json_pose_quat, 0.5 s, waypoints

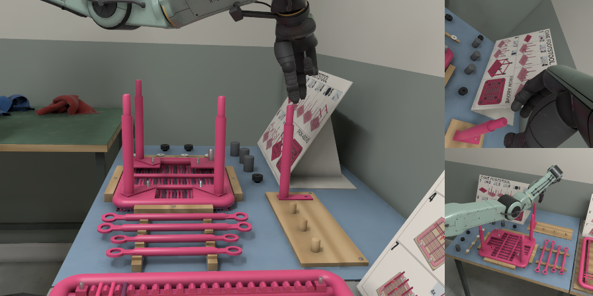R 826 -22 248, 20 -2 -98, 7 100 0, 36, tips 19 28 148, 31 84 150, 8 84 150, -13 49 80. Base. Camera 834 -946 372, -16 95 -27, 98 18 3
{"arm": {"position": [0.826, -0.022, 0.248], "rotation": [0.100, 0.036, 0.994, -0.006], "gripper": 0.036, "thumb": [0.019, 0.028, 0.148], "index": [0.031, 0.084, 0.150], "middle": [0.008, 0.084, 0.150], "ring": [-0.013, 0.049, 0.080]}, "base": [0.000, 0.000, 0.000]}

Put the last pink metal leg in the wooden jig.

{"arm": {"position": [0.816, -0.021, 0.157], "rotation": [0.106, 0.037, 0.994, -0.002], "thumb": [0.020, 0.029, 0.148], "ring": [-0.013, 0.048, 0.079]}}
